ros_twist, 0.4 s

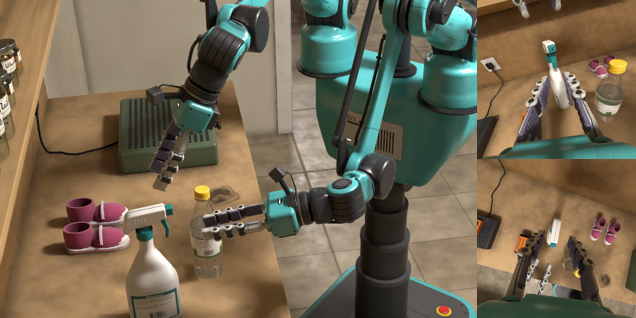R 820 -32 346, 39 -32 -86, -63 -78 0, 50. L 766 38 218, 59 -78 -20, -80 -60 1, 30. Camera 1648 863 1110, -65 -55 -53, -62 78 -5

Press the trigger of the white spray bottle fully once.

finished: true
